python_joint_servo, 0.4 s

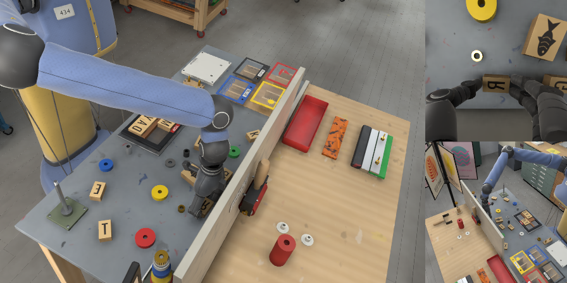R joints 108 27 -123 80 -68 20 49, 910 -229 31, 0 0 -100, -5 100 0, 56, tips 0 -40 177, 15 39 178, -15 39 178. Torso joints 645. Base. Camera 1172 -743 938, -32 60 -73, 82 56 11
arm.servo_j([1.880, 0.469, -2.153, 1.392, -1.189, 0.342, 0.855])
arm.gripper.move(0.056)
arm.move_thumb(0.000, -0.040, 0.177)
arm.move_index(0.015, 0.039, 0.178)
arm.move_middle(-0.015, 0.039, 0.178)
torso.move(0.645)
base.move(0.000, 0.000, 0.000)

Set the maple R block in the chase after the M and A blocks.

arm.servo_j([1.882, 0.469, -2.153, 1.392, -1.190, 0.344, 0.854])
arm.gripper.move(0.037)
arm.move_thumb(0.000, -0.030, 0.174)
arm.move_index(0.015, 0.031, 0.177)
arm.move_middle(-0.015, 0.031, 0.176)
